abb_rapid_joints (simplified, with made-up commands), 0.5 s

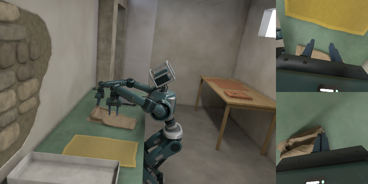R joints 102 16 -109 48 -74 80 -132, 645 -163 72, 13 0 -99, -30 -95 -4, 2. L joints 145 58 -127 100 -63 98 124, 415 331 211, 0 0 -100, 100 0 0, 46. Torso joints 258. Base. Camera 215 1732 866, 2 -95 -31, -99 -5 10
T_ROB_R: MoveAbsJ [102.3,15.9,-109.4,48.2,-74.3,79.7,-132.5], v10, fine, tool0;
T_ROB_R: g_MoveTo 1.8;
T_ROB_L: MoveAbsJ [144.8,58.5,-126.7,100.3,-62.5,97.7,124.5], v10, fine, tool0;
T_ROB_L: g_MoveTo 45.6;
Set_torso [258.0];
Set_base [0.0,0.0,0.0];

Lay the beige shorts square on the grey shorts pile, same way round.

T_ROB_R: MoveAbsJ [100.7,15.7,-109.3,46.6,-74.8,78.4,-135.7], v30, fine, tool0;
T_ROB_R: g_MoveTo 0.8;
Set_base [-0.1,0.0,0.0];
